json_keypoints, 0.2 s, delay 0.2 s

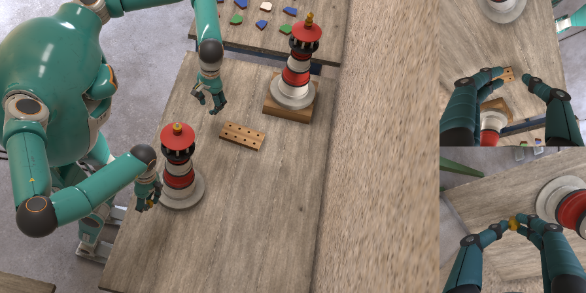R 370 -260 170, 1 0 -100, 21 98 0, 10, tips 0 -15 144, 12 13 146, -12 13 146. L 459 93 236, 0 -1 -100, -89 45 -1, 30, tips 0 24 146, 12 -23 146, -12 -23 146. Base. Camera 683 -942 1504, -10 57 -82, 97 23 4
{"right": {"points": [369.0, -259.6, 290.0, 366.4, -274.4, 170.0, 372.9, -244.7, 170.0], "thumb": [0.0, -14.7, 144.1], "index": [11.5, 12.6, 145.7], "middle": [-11.5, 13.1, 146.1]}, "left": {"points": [458.8, 95.1, 355.8, 436.5, 104.7, 235.6, 481.4, 81.9, 236.0], "thumb": [0.0, 24.1, 145.5], "index": [11.5, -23.3, 146.5], "middle": [-11.5, -23.4, 146.5]}, "base": [0.0, 0.0, 0.000]}

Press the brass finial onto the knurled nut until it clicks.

{"right": {"points": [395.7, -236.6, 366.8, 390.6, -245.7, 246.8, 400.6, -228.2, 246.7], "thumb": [0.0, 13.8, 127.8], "index": [11.5, -9.7, 135.0], "middle": [-11.5, -10.2, 134.5]}, "left": {"points": [437.0, 164.0, 290.2, 414.8, 173.6, 170.1, 459.2, 151.1, 170.4], "thumb": [0.0, 24.2, 145.5], "index": [11.5, -23.0, 146.4], "middle": [-11.5, -23.4, 146.6]}, "base": [0.1, 0.0, 0.000]}
